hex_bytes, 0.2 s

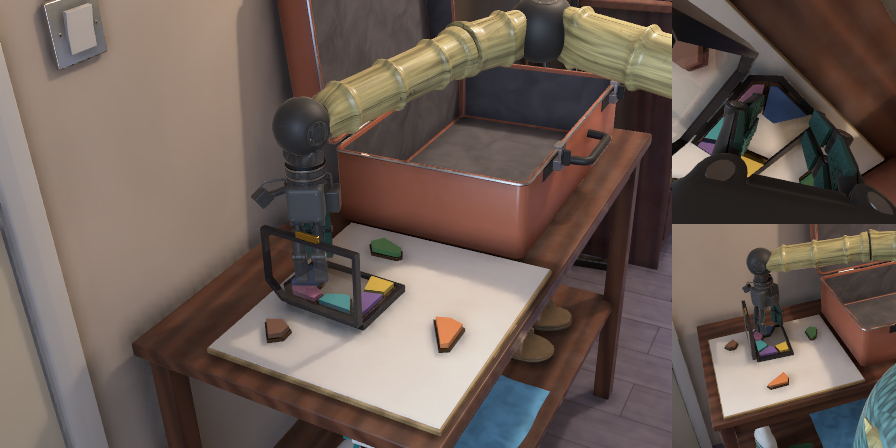R -81 690 1133, 0 100 1, 10 -1 99, 62. Camera 748, -3 48 87, 100 7 0

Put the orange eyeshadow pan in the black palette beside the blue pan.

6E07BD7A880280283A47E
